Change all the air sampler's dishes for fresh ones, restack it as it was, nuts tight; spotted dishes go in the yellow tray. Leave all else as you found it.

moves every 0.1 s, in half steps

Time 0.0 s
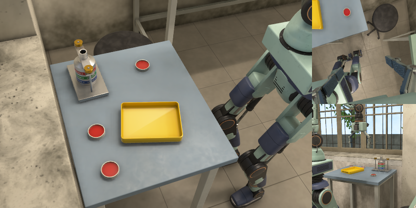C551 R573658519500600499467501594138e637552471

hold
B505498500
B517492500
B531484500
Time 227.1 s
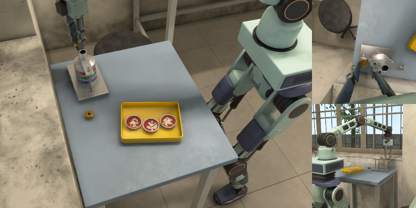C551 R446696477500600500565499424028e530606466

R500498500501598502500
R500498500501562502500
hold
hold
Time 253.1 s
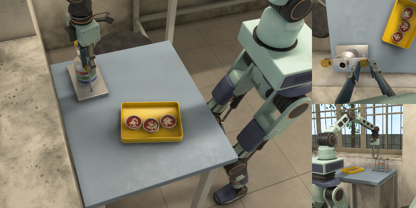C551 R459695446500600500562500422029e541595445

R500500500500446500500
R500500500501422502500
R501500502501404502500
R501500502502396499500
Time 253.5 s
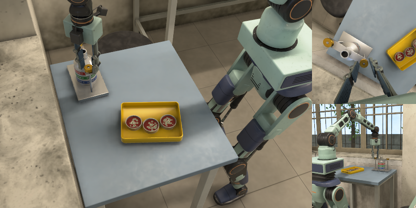C551 R459695446500600500596500473039e541593449

R500498500502394499500
R499500498500394500500
R500500500500394500500
R500500500502394499500
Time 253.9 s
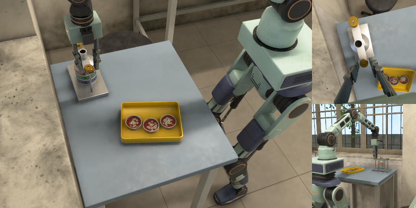C551 R459695446500600500586500551039e540592454

R500500500502394499500e494500532
R498500501500396500500
R498500501500396500500
R500500500502394499500
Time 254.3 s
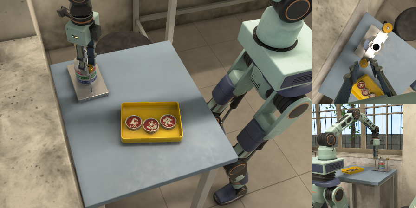C551 R459695446500600500524500597039e539592460

R502500499502394499500
R500500500499394498500
R500500500500396500500
R500502500500396500500
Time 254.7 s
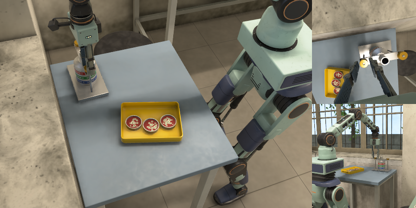C551 R459695446500600500446500584039e538592466

R502500499502396499500
R500500500502396499500
R500500500500394500500
R500500500500394500500
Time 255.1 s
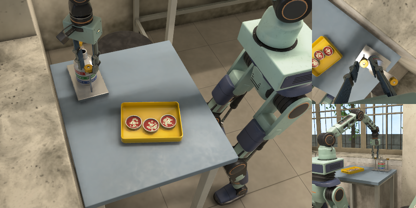C551 R459695445500600500402500520039e537594471

R500500500500394500500
R500500500500396500500
R500502500502394499500
R500502500502394499500
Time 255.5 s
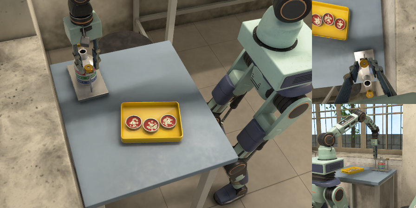C551 R459695445500600500417501444039e536596475

R500500500500396500500
R501500502500396500500e495512531
R501500502500402500500
R499500498500440500500
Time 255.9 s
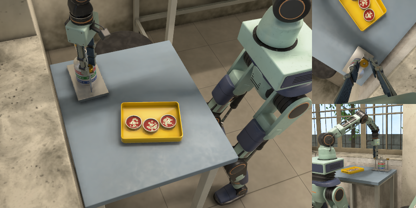C551 R459695446500600500476500403039e535598481

R499500498500478500500
R500500500
hold
R500500500500504500482
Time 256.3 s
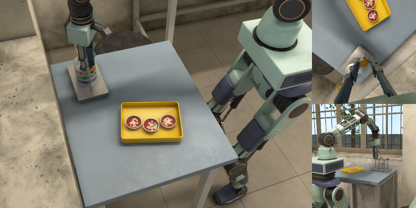C551 R459695446500600500479500402039e535599481

R500500500500526500500
R500500500500552500500
R500500500500576500500
R500500500498596501500
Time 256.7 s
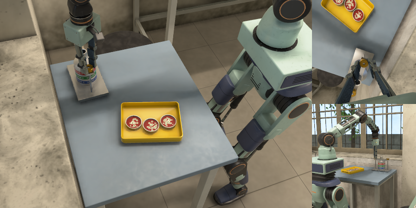C551 R459695446500600500439500421029e535597479

R500500500498604501500
R500500500500604500500
R500500500500606500500
R500500500500606500500
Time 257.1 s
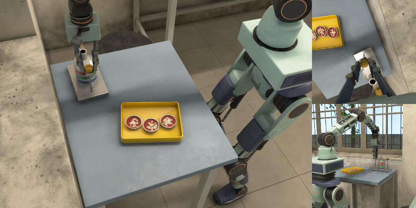C551 R459695446500600500401500489028e536595474

R500500500500606500500
R500500500500606500500
R500500500500606500500
R500500500500604500500
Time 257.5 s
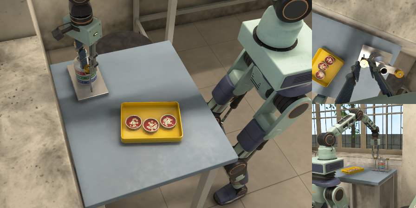C551 R459695446500600500423500564028e537593469

R500500500500604500500
R500500500500604500500
R500500500498606501500
R500500500498606501500
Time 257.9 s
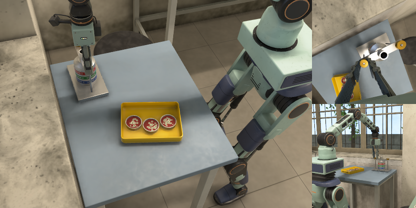C551 R459695446500600500492500600028e538592463

R500500500500606500500
R500500500500604500500
R500500500498604501500e504500483
R500500500498606501500
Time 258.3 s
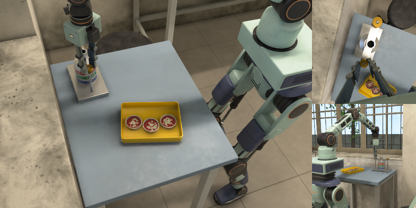C551 R459695446500600500565500576028e539592458

R500500500498606501500
R500500500500606500500
R500500500500606500500
R500500500500606500500
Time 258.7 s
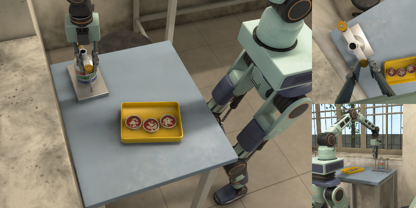C551 R459695446500600500600500506028e540593453

R500500500501604502500
R500500500501606502500
R501500502500606500500
R501500502500598500500
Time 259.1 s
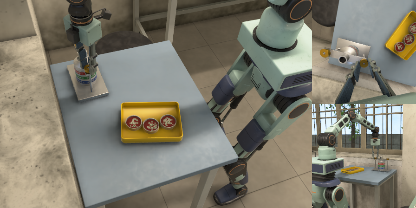C551 R459696446500600500574500433028e541594447

R500500500501560502500
R500500500501522502500
hold
R500500500500500500500
hold
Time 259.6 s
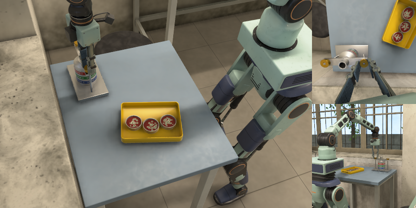C551 R459696446500600500561500421028e541595445

R500500500500496500511
R500500500500474500500
R500500500500448500500
R501500502500422500500
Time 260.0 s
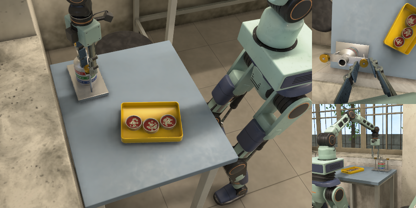C551 R459696446500600500575500434039e541594447

R500500500500404500500
R500498500503396500500
R500498500503396500500
R500500500500396500500
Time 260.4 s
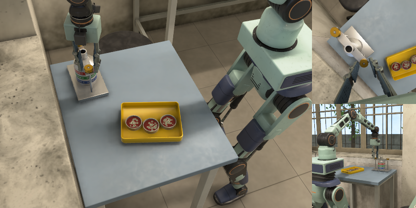C551 R459695446500600501600500504039e540593451

R498502501499396498500
R500500500502394499500
R500500500502392499500
R500500500500394500500
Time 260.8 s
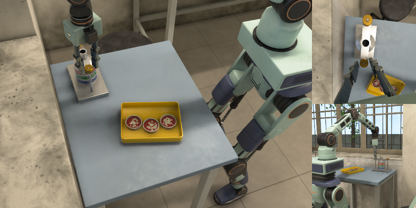C551 R459695446500600501567500575039e539592457

R500500500500396500500
R500500500500394500500e494500532
R500500500502394499500
R498500501502396499500
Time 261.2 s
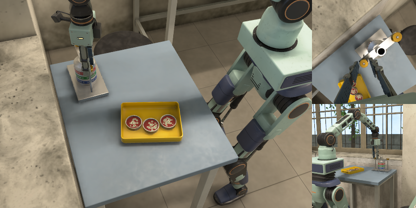C551 R459695446500600500493500600039e538592463

R500500497500396500500
R500500500500396500500
R501500502502394499500
R500502500502396499500
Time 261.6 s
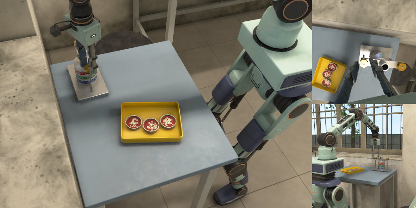C551 R459695446500600500423500564039e537593468

R500500500500396500500
R500500500500394500500
R500500500500394500500
R500500500502396499500
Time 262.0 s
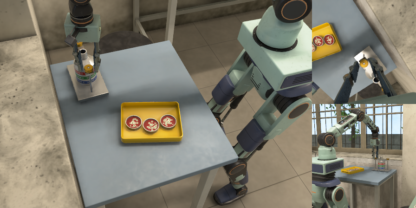C551 R459695446500600500400500490039e537594473

R500500500502394499500
R502500499500394500500
R500500500500396500500
R500500500500394500500e492516528
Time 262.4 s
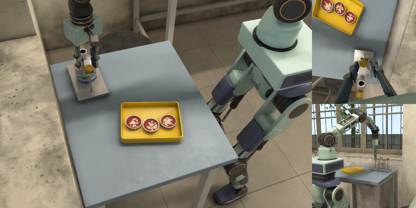C551 R459695446500600500438500422039e535597478

R500502500500402500500
R500500500500438500500
hold
R500500500
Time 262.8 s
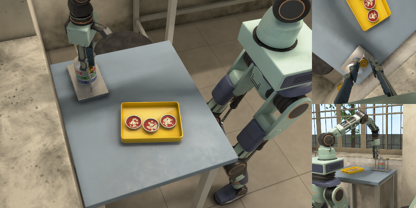C551 R459695445500600500480500402039e535599481

hold
R500500500500504500481
R500500500500526500500
R500500500500552500500
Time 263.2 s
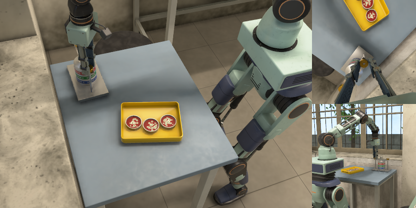C551 R459695446500600500472500404029e535598481

R500500500500576500500
R500500500500596500500
R500500500500604500500
R500500500500606500500
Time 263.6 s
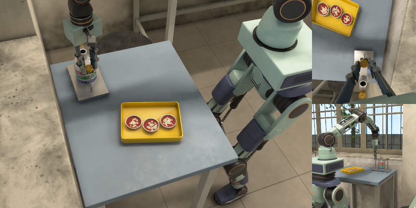C551 R459695445500600500418500443028e536596477

R500500500500604500500
R500500500500604500500
R500500500500606500500
R500500500500606500500
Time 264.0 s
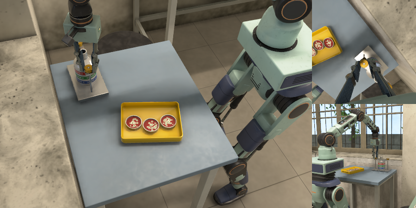C551 R459696446500600500402500519028e537594471

R500500500501604502500
R500500500501604502500
R500500500498606501500
R500500500498606501500e504494483
